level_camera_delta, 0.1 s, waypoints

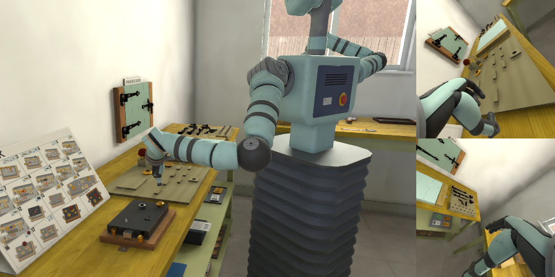R 497 63 1626, 0 100 0, -60 0 80, 81, tips 13 -10 103, 18 89 104, 3 90 105. L -161 414 917, -1 100 2, 30 2 -95, 20, tips 13 -17 91, 14 -62 92, 5 -37 62. Base. Camera 478, 1 27 96, 100 -2 0

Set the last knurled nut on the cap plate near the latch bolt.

R499500500500500500500 L495501528501485500499t500500500i500501500m500500499 B500500500
